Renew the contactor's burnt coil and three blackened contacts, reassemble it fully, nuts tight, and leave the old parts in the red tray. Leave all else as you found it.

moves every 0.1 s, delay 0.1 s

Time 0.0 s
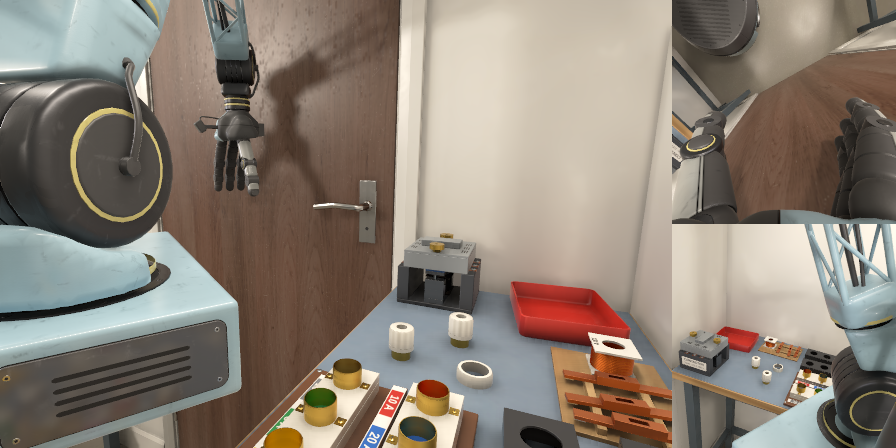C510 R439512483500600500447500585153t500408676i530590678m500590678r470590678e449384383

hold
R498500496
R496499491
R494498480
R492497467
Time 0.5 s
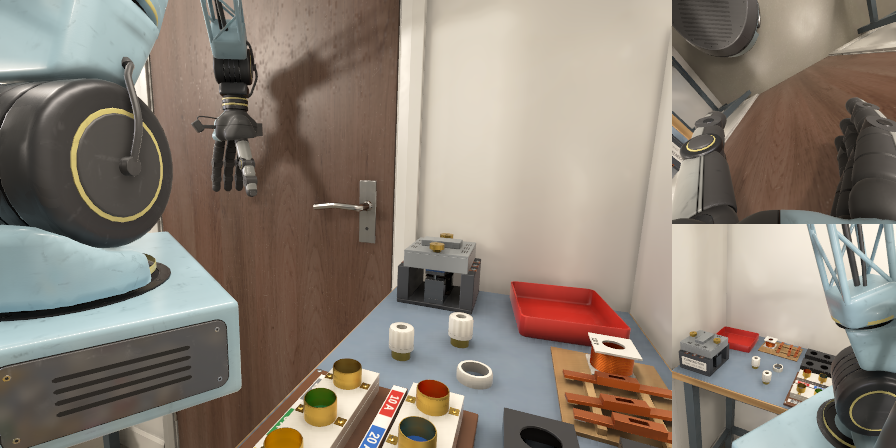C510 R437512479500600500447500585153t500408676i530590678m500590678r470590678e448383380

R499497455500502500500
R512496448500503500500
R530497450500504500500
R544498458500506500500
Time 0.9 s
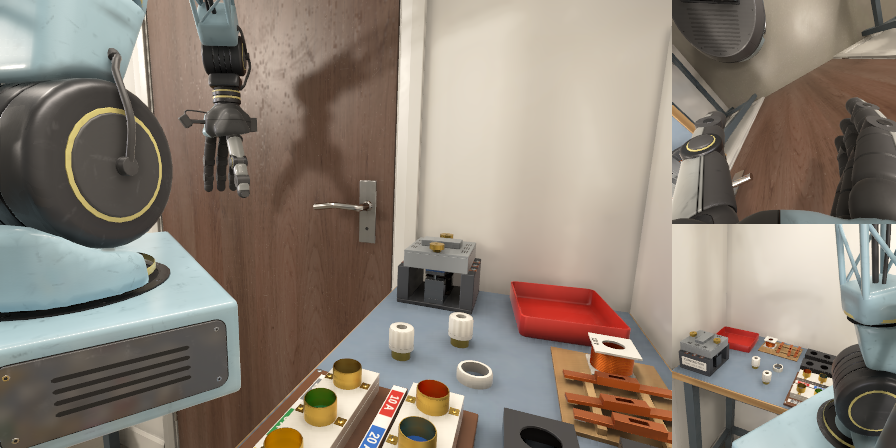C510 R442510459500600501450499587153t500408676i530590678m500590678r470590678e445376362

R553499466499506500500
R556499471499506500500
R557499472499506500500
R557499472499506500500
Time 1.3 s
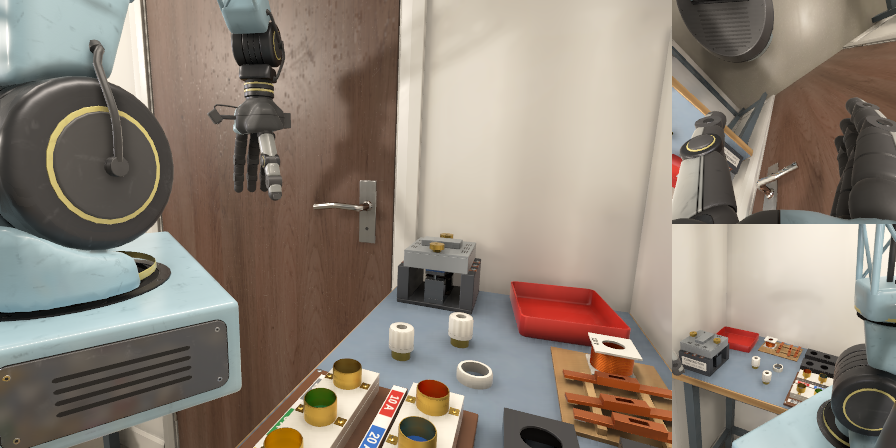C510 R465510445499600501458499591153t500408676i530590678m500590678r470590678e446374351

R557499473500506500500
R557499473500506499500
R557498473500506499500
R557498473500506499500
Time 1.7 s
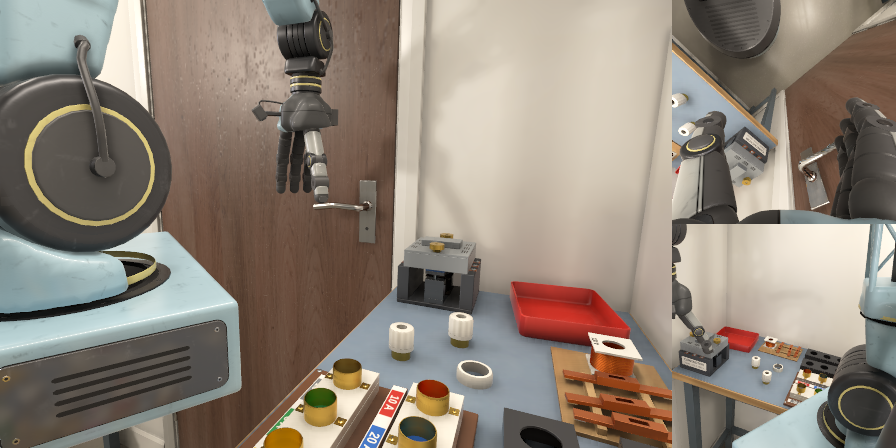C510 R492509432499600502467498594153t500408676i530590678m500590678r470590678e448374347

R557499473499506499500
R557499473499506499500
R557499474500506499500
R556499473500506499500
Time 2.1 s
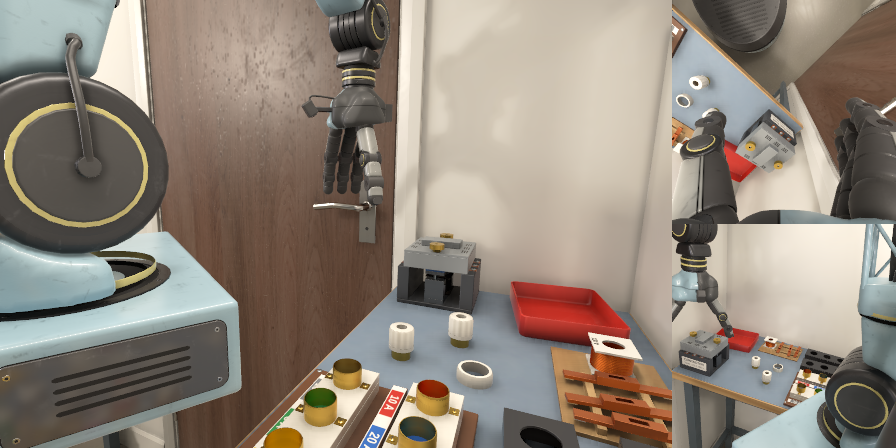C510 R517509421499600502476498597153t500408676i530590678m500590678r470590678e452374347

R551499475500505500500
R545500478500504500500
R538500482500504499500
R530500486499503499500
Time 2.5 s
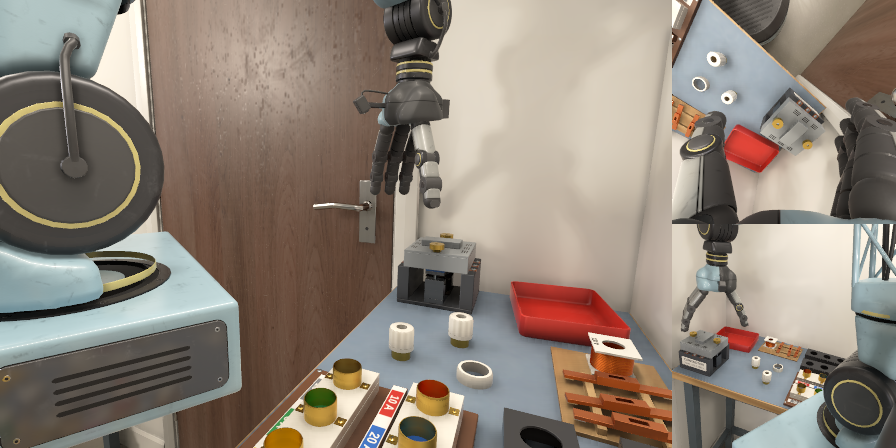C510 R534509412499600503481497598153t500408676i530590678m500590678r470590678e459376349

R521499490499502499500
R513500494500502499500
R506499497
R502499499
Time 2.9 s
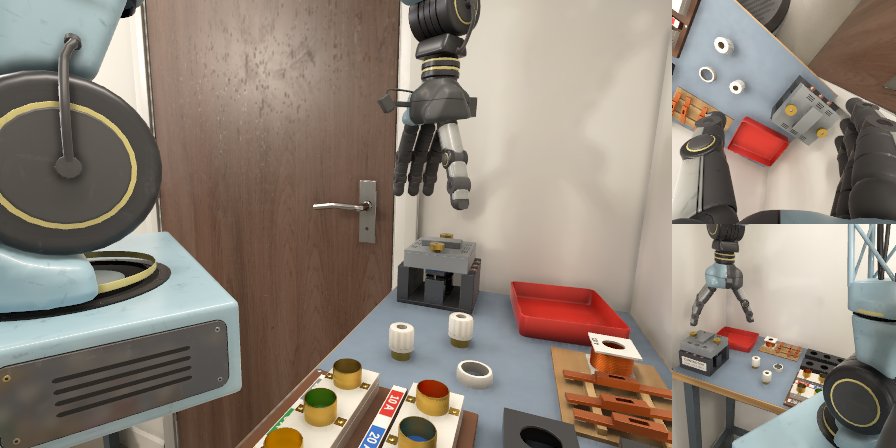C510 R540509409499600502484498599153t500408676i530590678m500590678r470590678e462376350

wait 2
R500500500i500501500r500501500
Ri500507497r500507497
Ri500517491r500517491
Ri500524487r500524487
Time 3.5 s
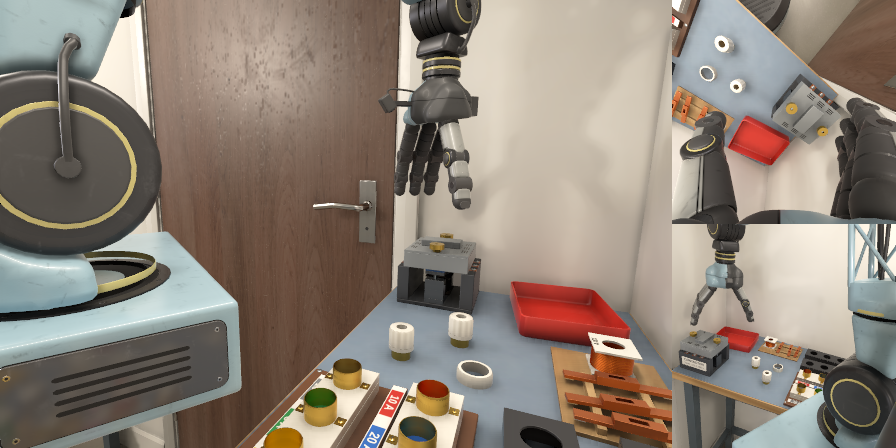C510 R540509409500600502484498599153t500408676i530594677m500590678r470594677e462376350

Ri500522487r500522487
Ri500517488r500517488
Ri500508493r500508493
Ri500506495r500506495
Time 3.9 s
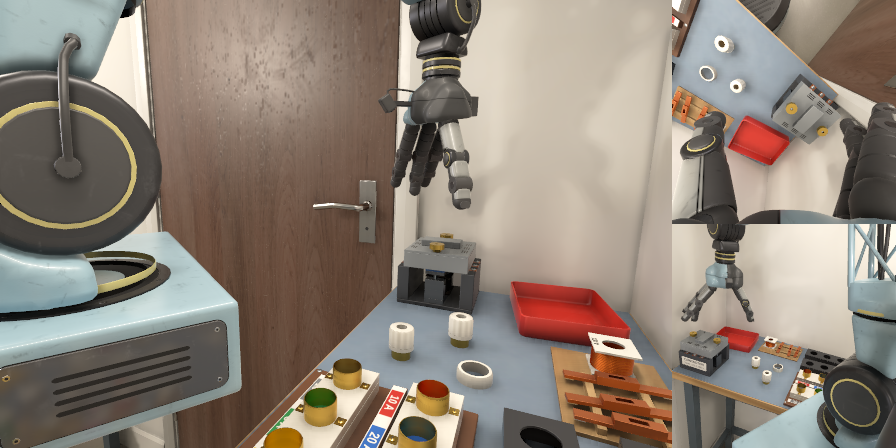C510 R540509409500600502484498599153t500407676i530621661m500590678r470621661e462376350

Ri500504496r500504496
hold
hold
hold
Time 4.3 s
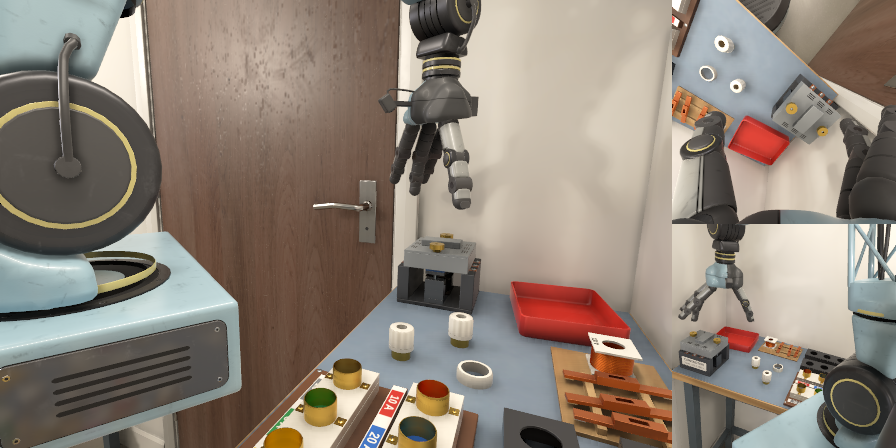C510 R540509409500600502484498599153t500407676i530624657m500590678r470624657e462376350

hold
R502502502500496500500t500502500m500498500
R503506506500491500500t500505500m500495500
R506511511500483500500t500508500m500492500
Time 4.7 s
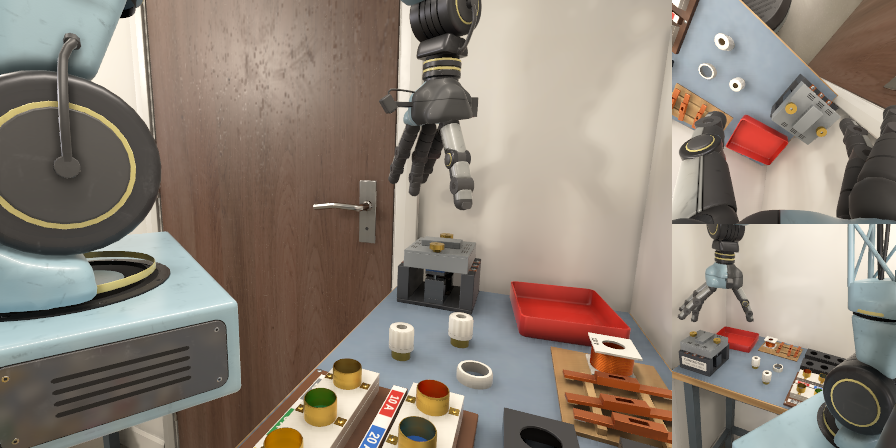C510 R541510410500600502478498597153t500410676i530625657m500588678r470625657e463377351

R508515515500475500500t500510500m500490500
R511519519500469500500t500510500m500490500
R512520521500467500500t500509499m500490499
R511520520500468500500t500507499m500497499
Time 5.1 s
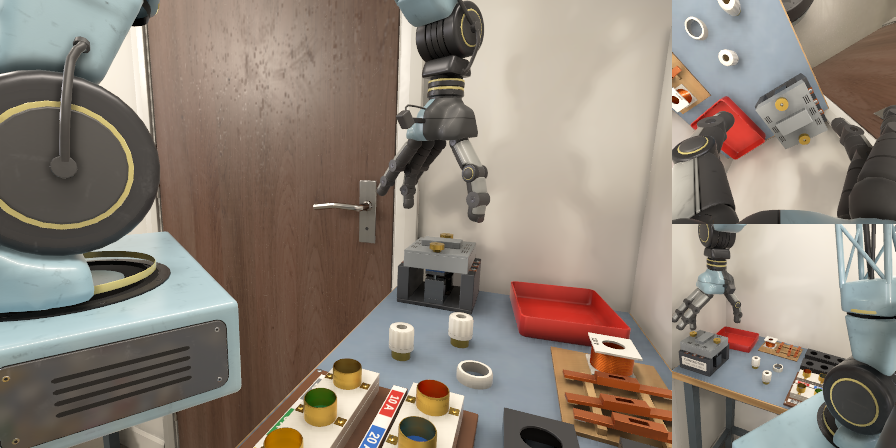C510 R545517418498600501439498579130t500422676i530625657m500575679r470625657e473380358

R510518519500470500500m500497500
R509515515500475499500t500505502i500498502m500485502r500498502
R507512512501481499500t500496500i500501500m500498500r500501500e512507510
R504508508501487500500t500499500e507505507
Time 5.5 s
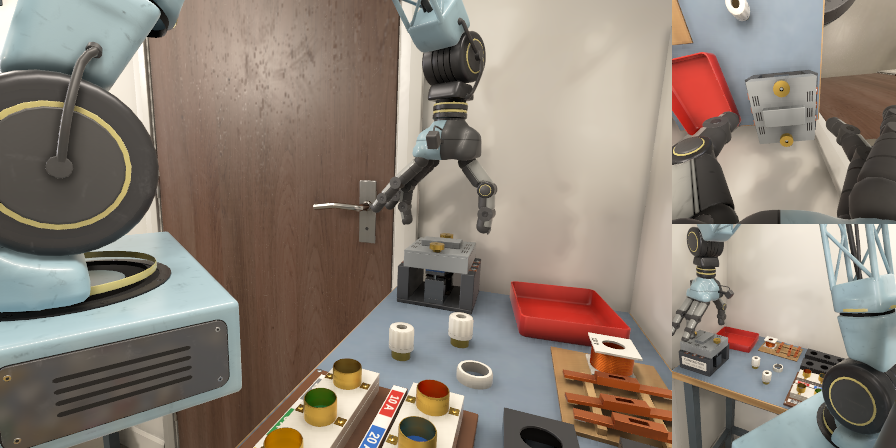C510 R549525425498600501413498549119t500424677i530625657m500566679r470625657e481384364

R503504505500492500500t500501499
R502501502500496500500
R500500500
hold
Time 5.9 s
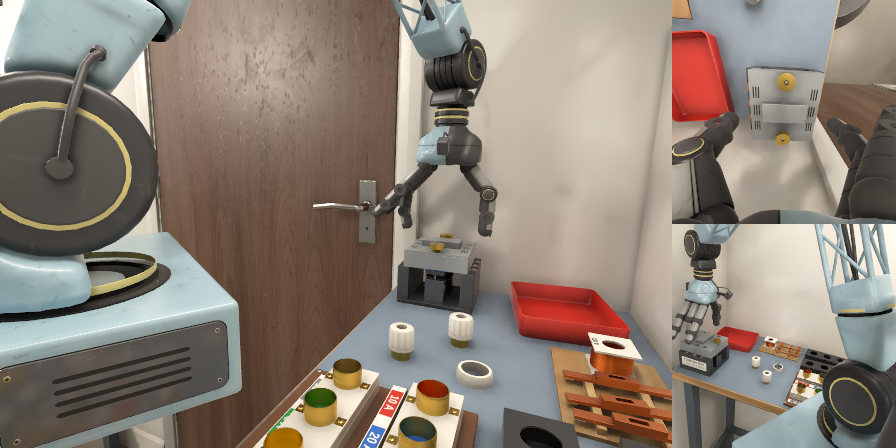C510 R550525426498600501410498544121t500426676i530624658m500571678r470624658e482385365

hold
hold
R500500500
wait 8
R500507500
R500514500
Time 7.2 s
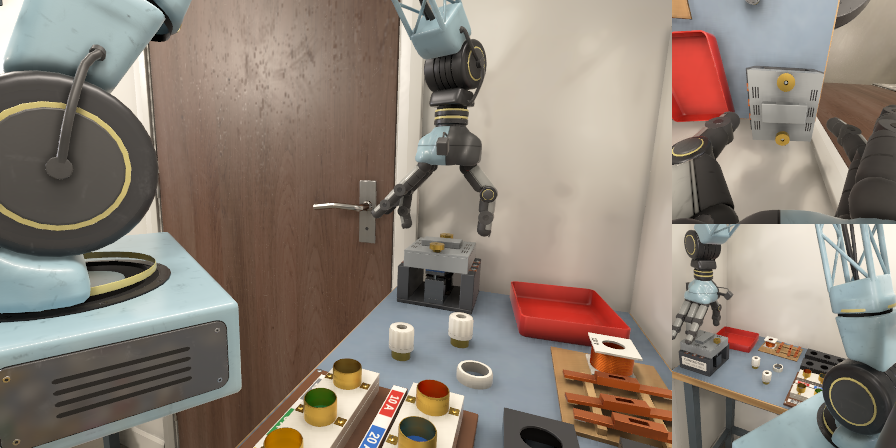C510 R550526426498600501410498544121t500427676i530624658m500571678r470624658e483385365

R500521500
R500522500
R500519500
R500513500
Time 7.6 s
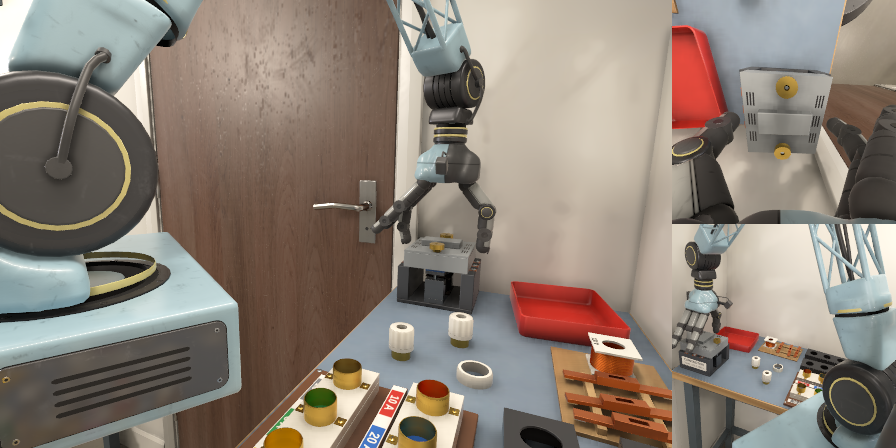C510 R550535426498600501410498544121t500427676i530624658m500571678r470624658e487388368

R499506500501500499500
hold
hold
Rt500503500i500501499m500498500r500501499
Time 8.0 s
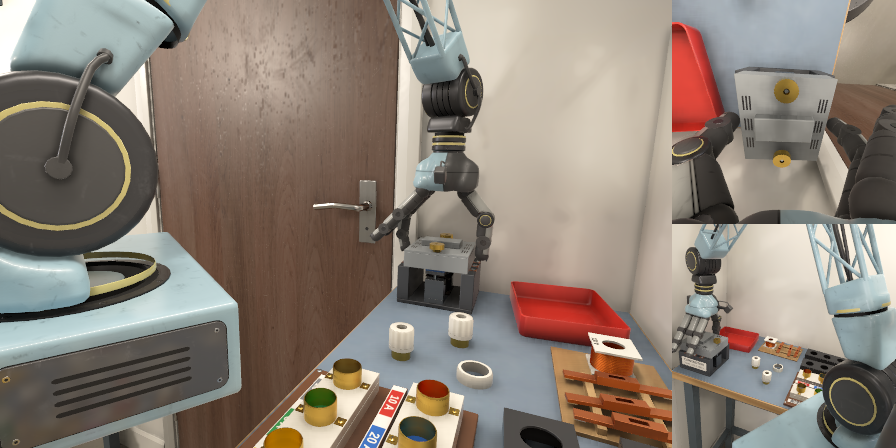C510 R549537426499600501410498544119t500428676i530623658m500570678r470623658e487388368

Rt500507500m500495500
Rt500506500m500495500
Rm500495500
Rt500497500m500495500
Rm500495500
Rt500503501i500501499m500492501r500501499
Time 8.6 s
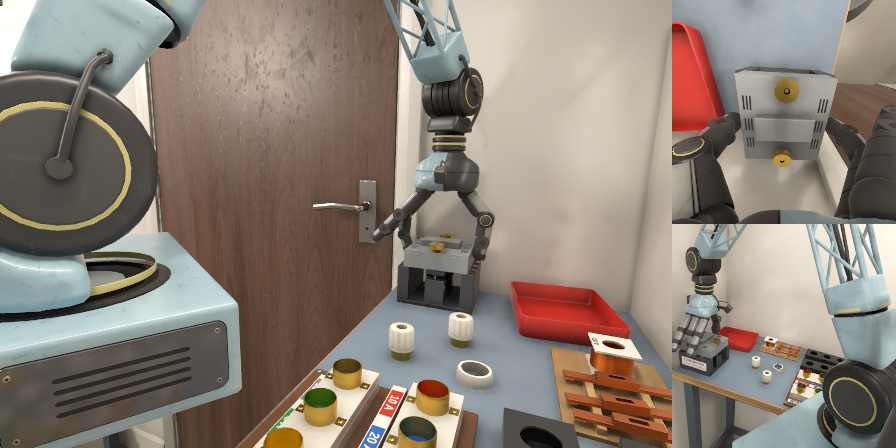C510 R549537426499600501410498544112t500430676i530623659m500565678r470623659e487388368

Rt500510501i500497502m500484501r500497502
Rt500515501i500493505m500477500r500493505
Ri500492507r500492507
Rt500515500i500494504m500475499r500494504
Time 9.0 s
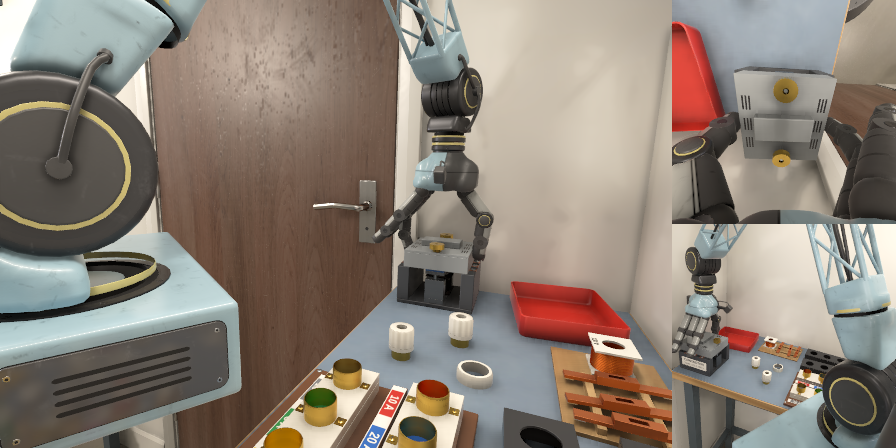C510 R549537426499600501410498544108t500432676i530614666m500563678r470614666e487388368

Ri500497502r500497502
Ri500496503r500496503
Ri500493504r500493504
Ri500495503r500495503
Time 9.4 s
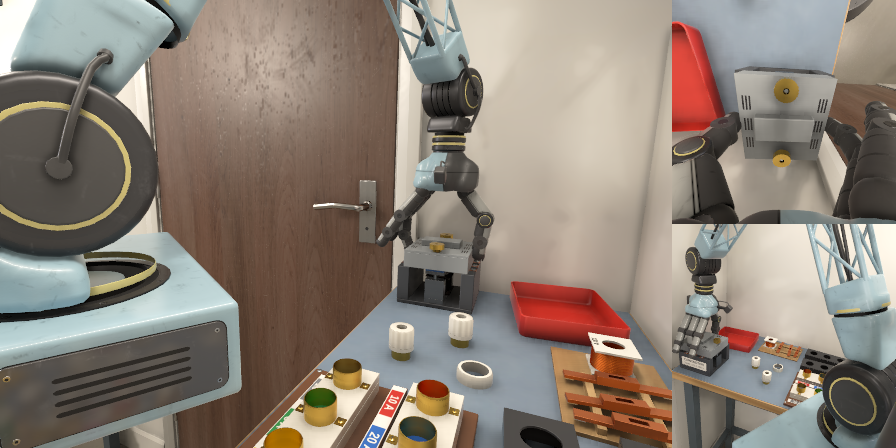C510 R549537426499600501410498544107t500433676i530608670m500563678r470608670e487388368

R500500499
R499500496i500497502r500497502
R497500491
R494500487
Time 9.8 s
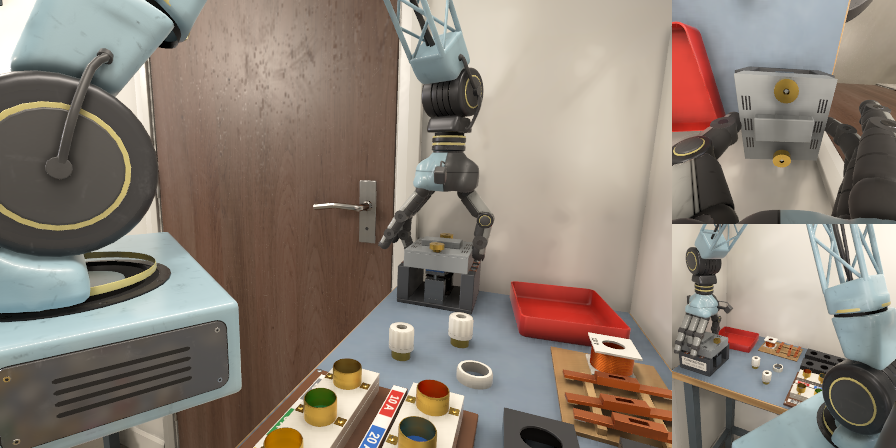C510 R549537426499600502410498544107t500433676i530604673m500563678r470604673e487388368

R492500484
R492500484i500501499r500501499
R493500484
R493500486
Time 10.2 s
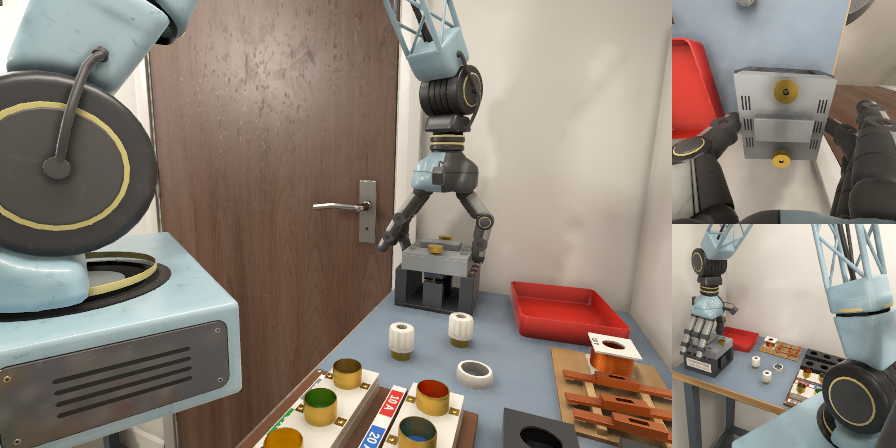C510 R546537420499600502410498544107t500433676i530602673m500563678r470602673e484386364

R495499488i500498501r500498501
R497499493
R498499496
Ri500497501r500497501
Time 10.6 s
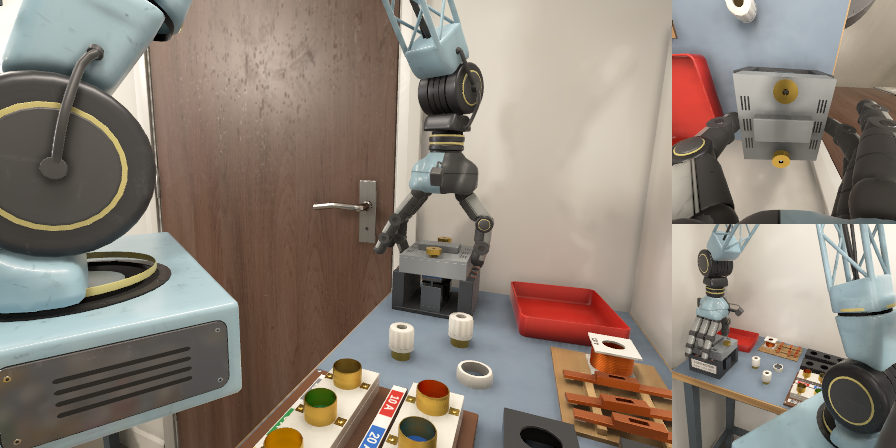C510 R545537417498600502410498544107t500432676i530601674m500562678r470601674e483385363

R499500498499500500500
hold
R499499499i500497501r500497501
hold
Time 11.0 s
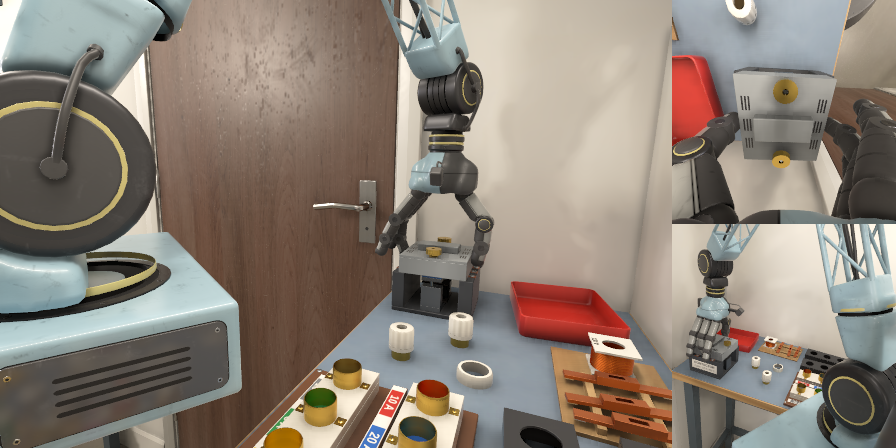C510 R545537417498600502410497544107t500432676i530597675m500562678r470597675e484385363

Ri500497501m500477500r500497501
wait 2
Rt500508501m500488501
Rt500501500i500501500m500499500r500501500
Rt500499500m500501500
hold
Rt500499500m500501500
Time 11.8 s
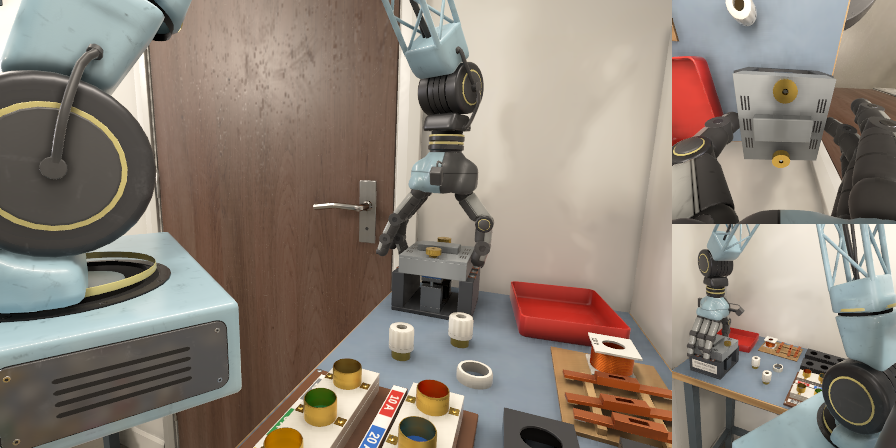C510 R545537417498600501410498544111t500430676i530596676m500564678r470596676e483385363

hold
R500497500t500498501m500501500
R500491500
R500482500
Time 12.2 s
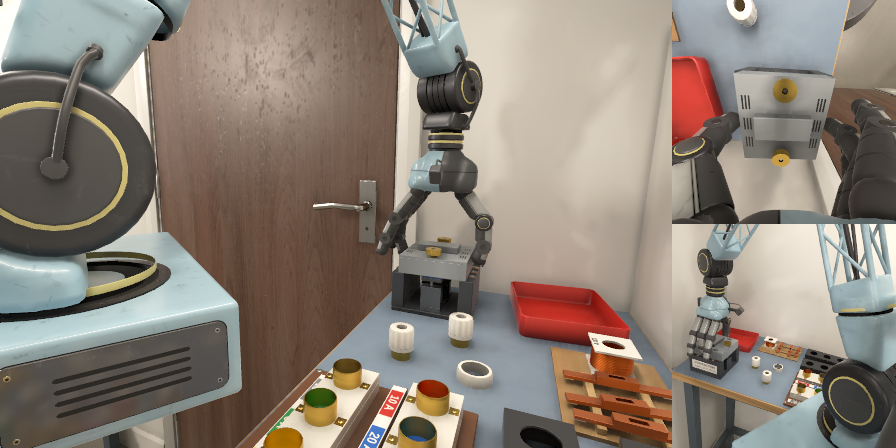C510 R545534417498600501410498544114t500428676i530596676m500565678r470596676e482385362

R500471499500501500500t500499500i500508496m500502500r500508496
R499470498500509500500t500496499i500529481m500496500r500529481
R499478497500521500500t500499499m500493500
R499489498500531500500t500503500m500489500
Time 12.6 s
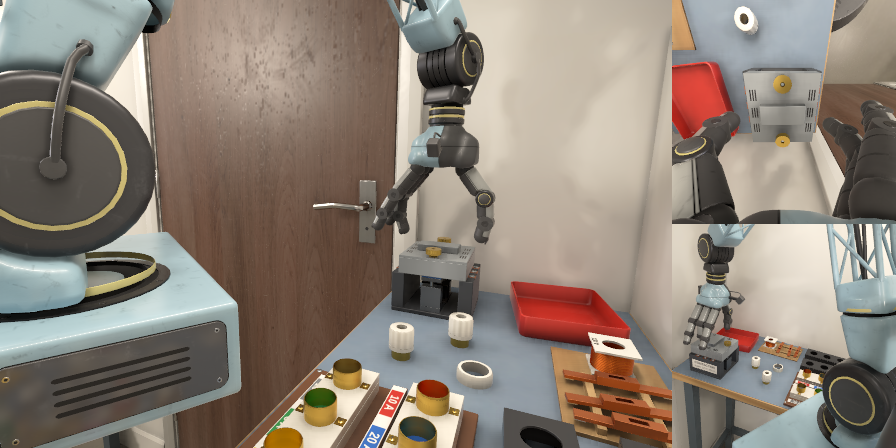C510 R545524416499600502418498557113t500426676i530619662m500562678r470619662e476381358

R499496497500536500500t500505500m500489500
R498499496500538500500t500505500m500488500
R498500496500538500500t500507499m500488500
R498501497500538501500t500509499m500488500
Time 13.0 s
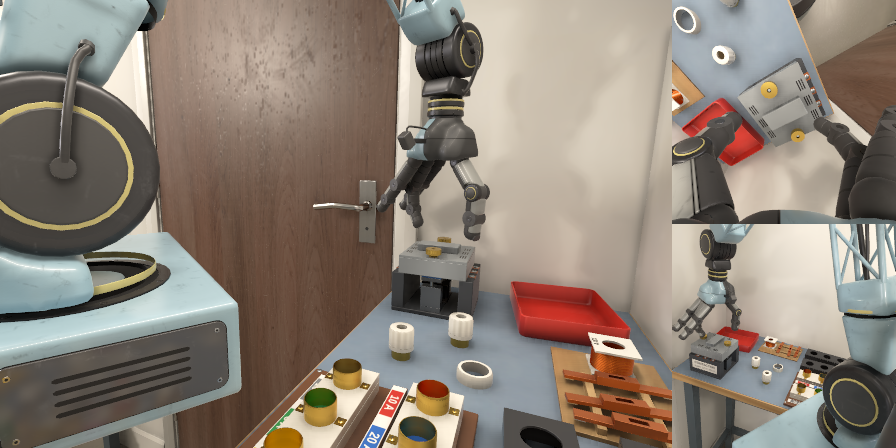C510 R544523415500600502460498592094t500431676i530625657m500548678r470625657e472380359

R498501496500538501500t500511500m500488500
R499500496500538500500t500512500m500488500
R498500496500538500500t500512500m500488500e491498506
R498500496500538500500t500511500m500488500
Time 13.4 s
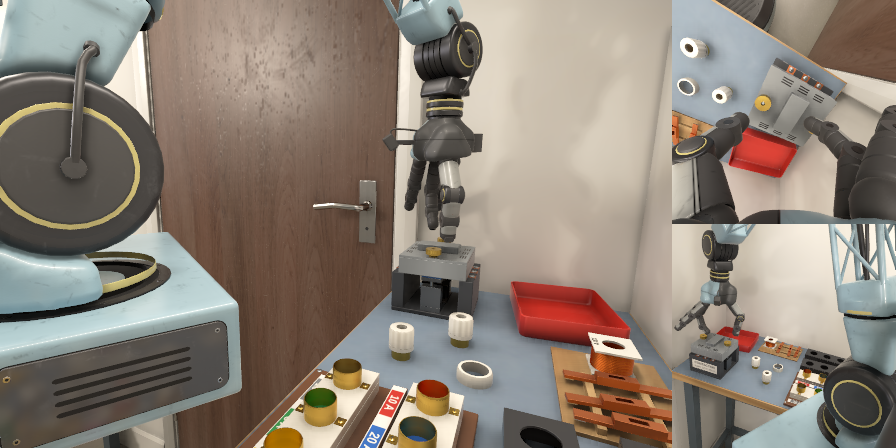C510 R544523413500600502517498599068t500443676i530625657m500534678r470625657e470380360

R498500497500538500500t500510500m500488500
R499500496500538500500t500511500m500494500
R498500497500537500500t500512500m500495500
R498501497500537500500t500512500m500496500
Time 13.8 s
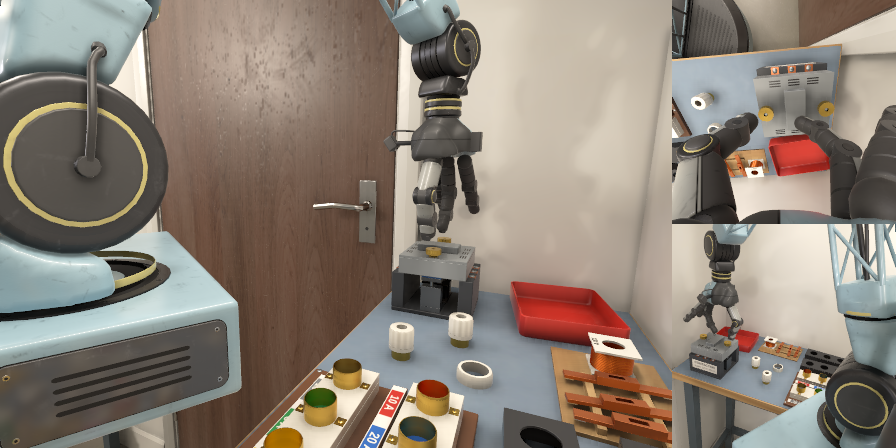C510 R543523412501600502567498574046t500455676i530625657m500524678r470625657e467380362

R498500496500538500500t500512500
R498500496500538500500t500512500m500498500
R499500497500538499500t500512500
R499501497499538500500t500505500m500499500
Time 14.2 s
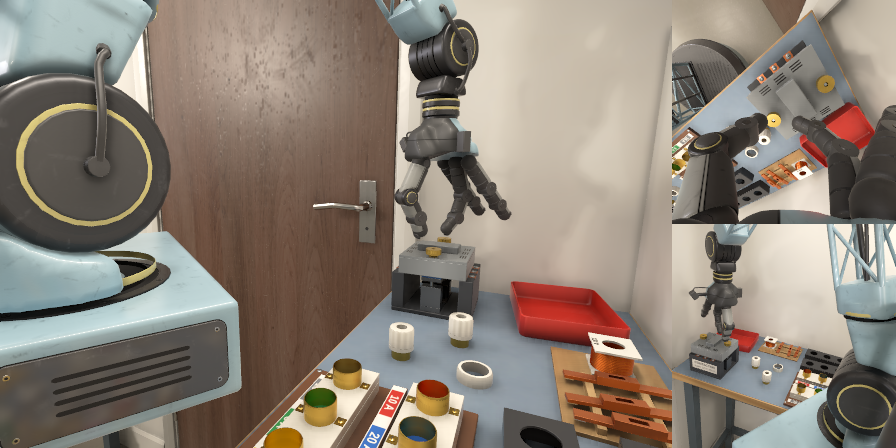C510 R542524410503600500598497519028t500470676i530625657m500521678r470625657e465379363

R498500496500538500500t500502499i500499501m500494498r500499501
R498500496500538500500t500501500i500500499m500501500r500500499
R498500497500538500500t500505500m500501500
R499501497500538500500t500504500i500501499r500501499
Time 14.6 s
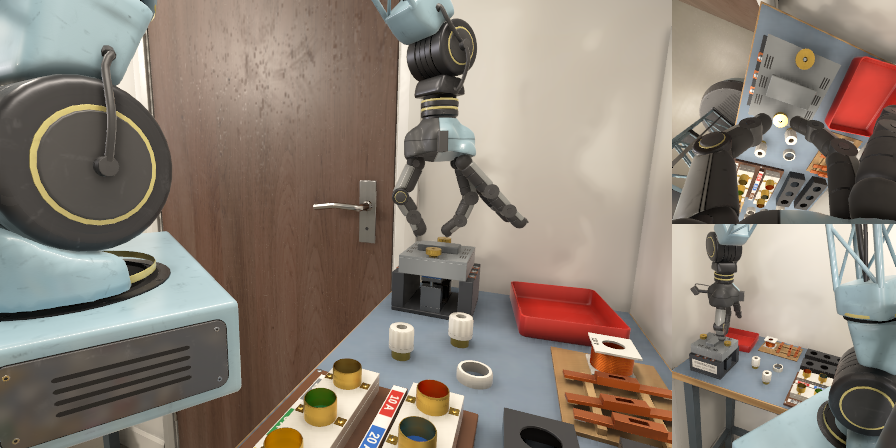C510 R541524409502600499595498470025t500472676i530622660m500520678r470622660e463379365

R499501496499537500500t500505500
R498500496499537500500t500503499i500503497m500494498r500503497e493502509
R498500497500538500500t500501500i500503497m500501500r500503497
R498501497500538500500t500501500i500504496r500504496
